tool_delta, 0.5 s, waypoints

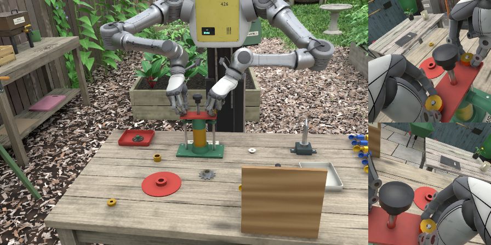R -40 552 1232, 22 97 -11, -44 0 -90, 21, tips 16 32 134, 26 67 135, 7 72 134, -11 46 60. L 81 552 1208, -18 97 16, 66 0 75, 20, tips 16 -32 134, 25 -71 135, 7 -67 134, -11 -46 60. Base. Camera 754, -3 44 90, 100 7 0

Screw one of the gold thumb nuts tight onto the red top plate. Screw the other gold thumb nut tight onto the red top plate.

R494499476501499497508t499495499i500506500m500505500r500500501 L504502482501499500509t499505500i500494500m500493500r500500501 B500500500
